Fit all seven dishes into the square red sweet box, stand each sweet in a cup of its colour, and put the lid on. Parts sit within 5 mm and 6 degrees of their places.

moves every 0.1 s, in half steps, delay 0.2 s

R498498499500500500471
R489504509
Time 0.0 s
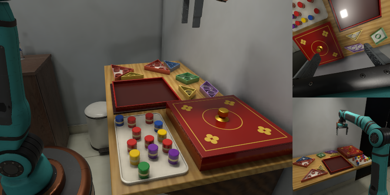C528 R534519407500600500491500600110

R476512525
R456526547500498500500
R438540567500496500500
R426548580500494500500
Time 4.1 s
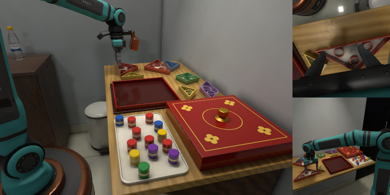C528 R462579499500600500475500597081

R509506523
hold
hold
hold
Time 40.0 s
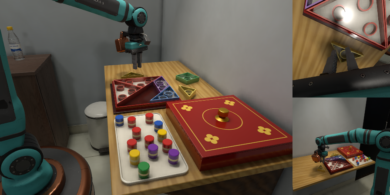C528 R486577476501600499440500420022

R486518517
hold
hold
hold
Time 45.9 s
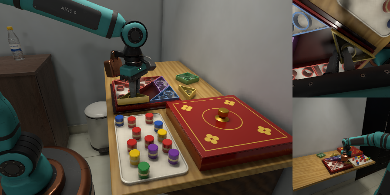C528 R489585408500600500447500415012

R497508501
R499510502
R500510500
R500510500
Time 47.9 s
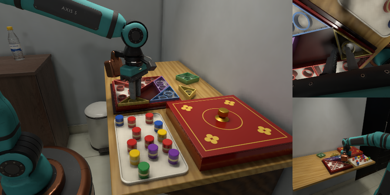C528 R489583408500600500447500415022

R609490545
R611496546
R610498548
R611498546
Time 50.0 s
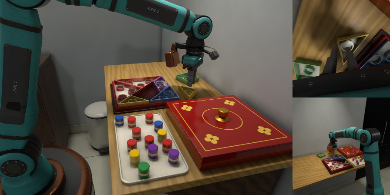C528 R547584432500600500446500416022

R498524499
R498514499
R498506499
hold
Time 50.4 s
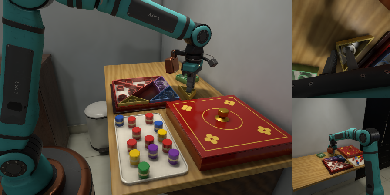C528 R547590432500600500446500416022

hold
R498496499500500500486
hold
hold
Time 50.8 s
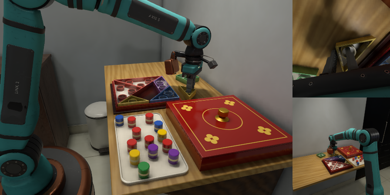C528 R547591432500600500446500416017

hold
hold
R498498499500500500496
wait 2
R498476499500502500500
R496454499500504500500
R491434499500516500500
R482432498500528500500
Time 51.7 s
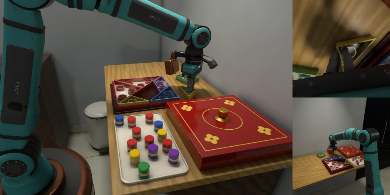C528 R547590432500600500446500416012

R479450498500538500500
R475472498500542500500
R478492497500544500500
R476498496500546500500
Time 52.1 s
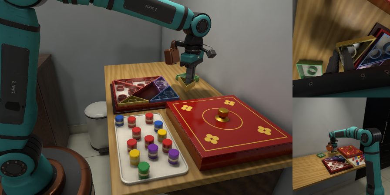C528 R545579432500600500434500425012

R476496496500546500500
R475496498500544500500
R475498498500544500500
R475498498500544500500
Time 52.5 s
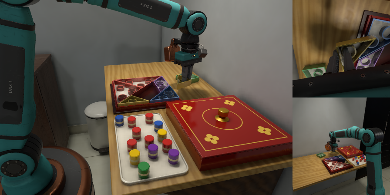C528 R541579432500600500416500446012

R476496496500544500500
R476496496500544500500
R476498496500544500500
R475498498500544500500
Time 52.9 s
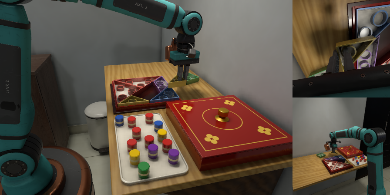C528 R536579431500600500403500475012

R475496498501544498500
R475496498501544498500
R475496498500546500500
R478498497500546500500
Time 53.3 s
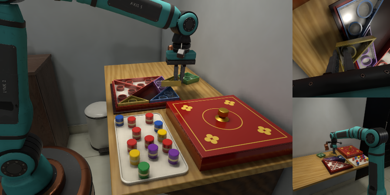C528 R533579431500600500400500499012

R478498497500544500500
R475498498500544500500
R475496498500544500500
R475496498500544500500
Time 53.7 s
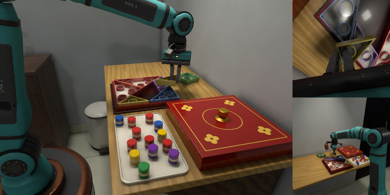C528 R529579431500600500404500527012

R478496497500544500500
R475498498500544500500
R475498498500544500500
R475496498500544500500
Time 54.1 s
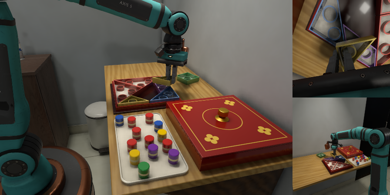C528 R525579430500600500415500553012

R478496497500544500500
R478496497500544500500
R475498498500544500500
R475496498500546500500
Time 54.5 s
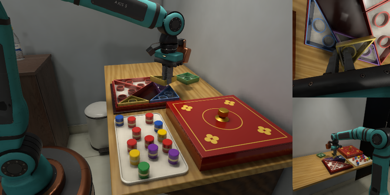C528 R521579430500600500433500574012

R475496498500546500500
R476496496500544500500
R476498496500544500500
R476498496500544500500
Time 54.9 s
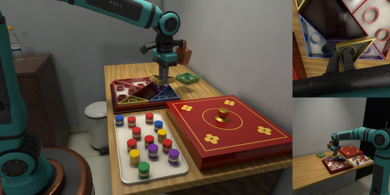C528 R516579430500600500460500592012

R477498499500544500500
R477496499501544498500
R475496498501544498500
R475496498500544500500
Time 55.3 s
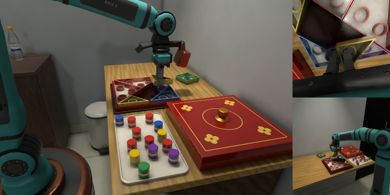C528 R513579430499600500483500599012

R475498498500544500500
R477498499500544500500
R475498498500544500500
R475496498500544500500
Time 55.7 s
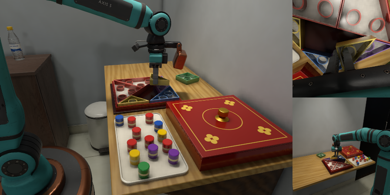C528 R508579429500600500515500599012

R476498496500544500500
R478500497500542500500
R482504498500534500500
R487508498500524500500
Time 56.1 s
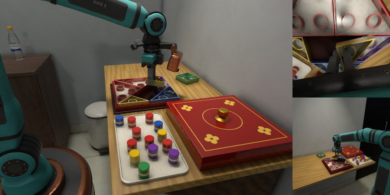C528 R504579429500600500541500591012

hold
R496502499500506500500
hold
R498498499
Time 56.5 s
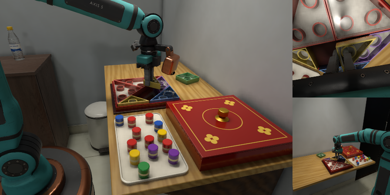C528 R502580429500600500553500585012

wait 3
R498498499
R498502499
R498506499500498500500
R498508499
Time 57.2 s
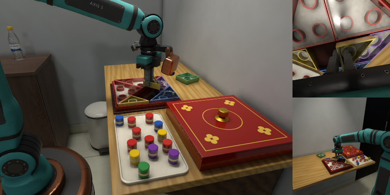C528 R502581429500600500554500584012

R498508499
R498508499
R498508499
R497510501
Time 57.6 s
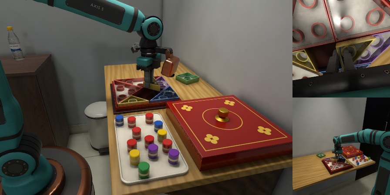C528 R502583429500600500553500585012

R497510501
R498510499
R498508499
R498508499
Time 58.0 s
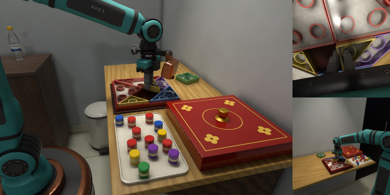C528 R502585429500600500553500585012

R498508499
R498508499
R498508499
R498510499
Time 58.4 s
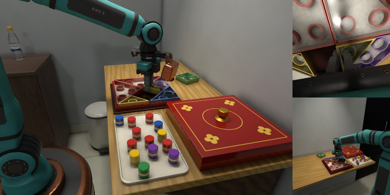C528 R502587429500600500553500585012

R498508499
hold
R498500499500500500510
hold
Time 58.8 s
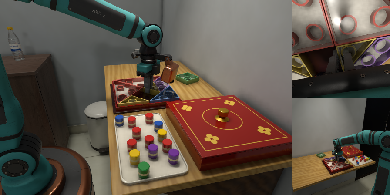C528 R502589429500600500553500585012

hold
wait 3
R498476499
R501454503
R515432513501506498500
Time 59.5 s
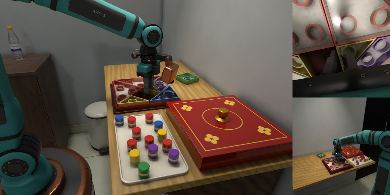C528 R502589429500600500553500585022

R536428529501514498500
R562446552500526500500
R582470568500534500522
R594490578500538500500
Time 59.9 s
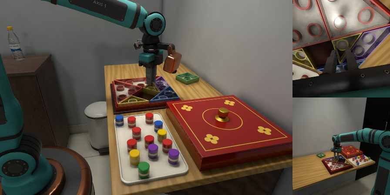C528 R506578432500600500558500582022

R595496581500538500500
R595498581500538500500
R596498580500538500500
R596498580501538498500
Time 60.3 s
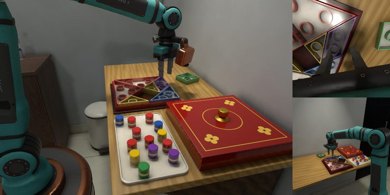C528 R523575446500600499575501566044

R595500577503538499500
R593502577503538499500
R587510571501536498500
R562522552500526500500
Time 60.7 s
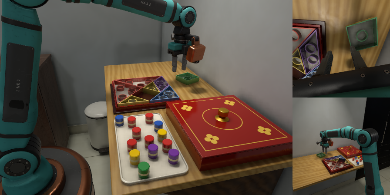C528 R540576460500600500589500546044

R536530529500514500500
R512522511
R503508502501502498500
hold
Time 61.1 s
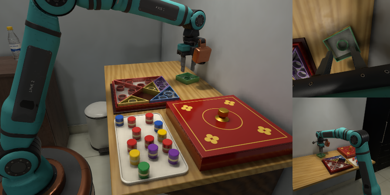C528 R551580469499600499595501533044

hold
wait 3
R498496496
hold
hold
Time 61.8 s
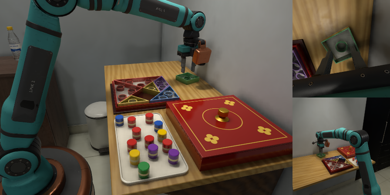C528 R551581469500600500595500532044

hold
R501514498
R501528498500502500500
R501540498
R498538499
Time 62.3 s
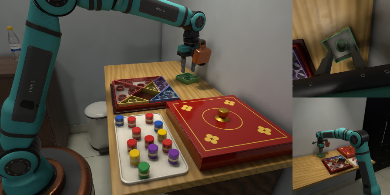C528 R551582469500600500595500532044

R497532498
R497524498
R497514498
hold
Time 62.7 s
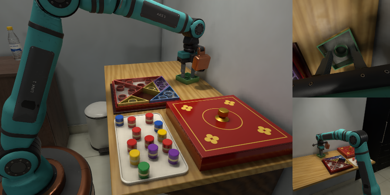C528 R552589469500600500595500531044

hold
R498496499500500500484
hold
hold
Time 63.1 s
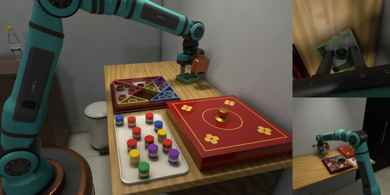C528 R551591469500600500595500531044

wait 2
R499496497501500498493
R499496497501500498504
hold
R498498499500500500500
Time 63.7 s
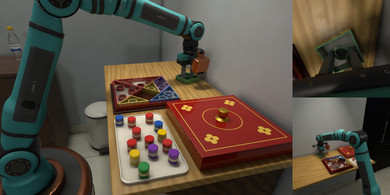C528 R551591469500600500595500531035

hold
hold
hold
R496474495
R489452488500498500500
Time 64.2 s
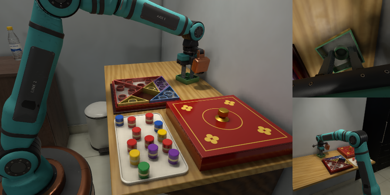C528 R551591469500600500595500531035

R468432466500492500500
R443434442500486500500
R423452421500482500500
R412472409500480500500
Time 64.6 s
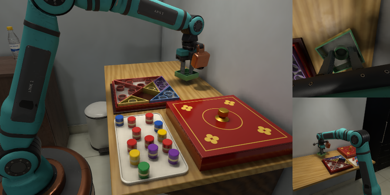C528 R548583466500600500594500534035

R407490405500480500500
R407496403500480500500
R405496402500478500500
R404496403500478500500
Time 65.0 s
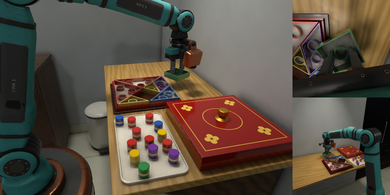C528 R531579448500600500588500547035

R404496403500478500500
R405496404499478502500
R408498404499480502500
R414500410499480502500
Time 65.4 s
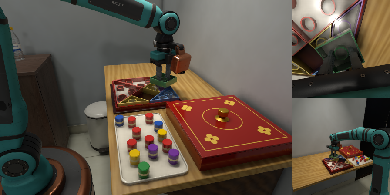C528 R516579433500600501582499557035

R428504427498484499500
R448508448498488499500
R472506474
R488502489
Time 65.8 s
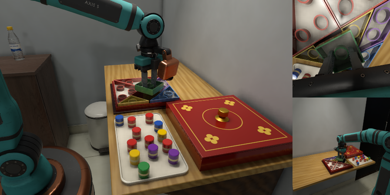C528 R500580417500600500575500567035

hold
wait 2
R498498499
R498502499
R497504501
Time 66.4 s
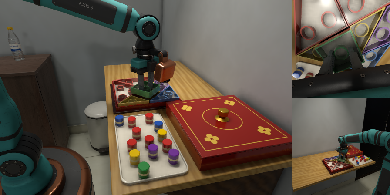C528 R499580416500600500574500567035

R499508502
R499508502
R498510499
R498508499
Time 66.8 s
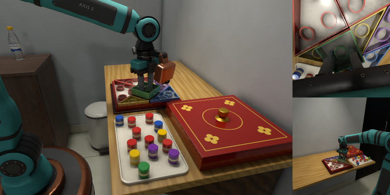C528 R499582416500600500574500567035

R498508499
R498508499
R498508499
R498508499
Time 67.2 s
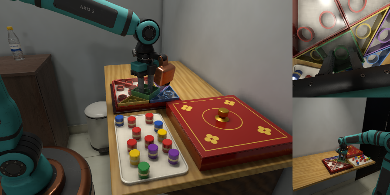C528 R499584416500600500574500567035

R500510500
R498510499
R498510499
R497508501
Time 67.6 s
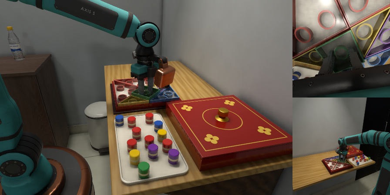C528 R499586416500600500574500567035

R497508501
R498506499
R498502499
R498500499500500500510
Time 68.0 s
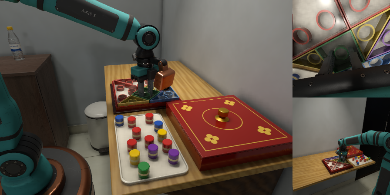C528 R499588416500600500574500567035

hold
hold
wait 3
R498480499
R499460494
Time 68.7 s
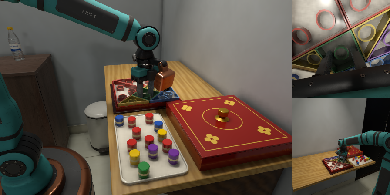C528 R499589416500600500574500567045

R500442476
R502440451
R505454421
R507474401500500500488
